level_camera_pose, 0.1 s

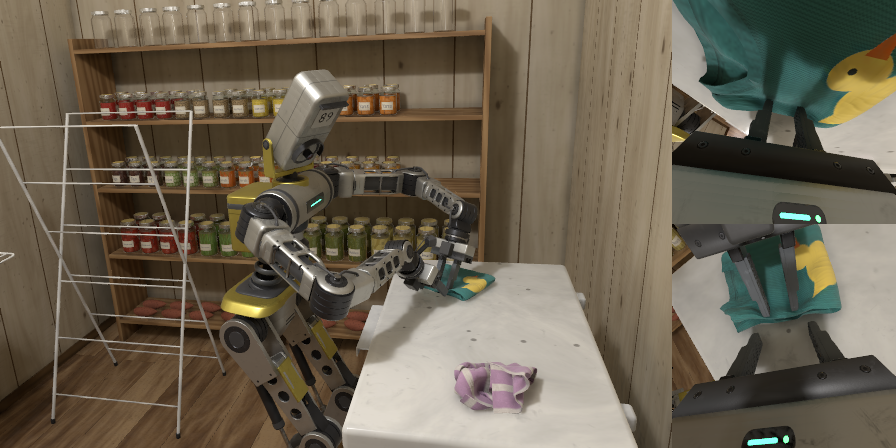R 237 654 1466, 49 71 51, 72 0 -70, 65. L 274 658 1504, -32 89 -32, 72 1 -70, 31. Base. Camera 1535, -1 30 95, 100 4 0
R559663616549571551572500430065 L568665626468589468572501430031 B500500500

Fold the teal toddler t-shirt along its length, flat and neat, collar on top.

hold
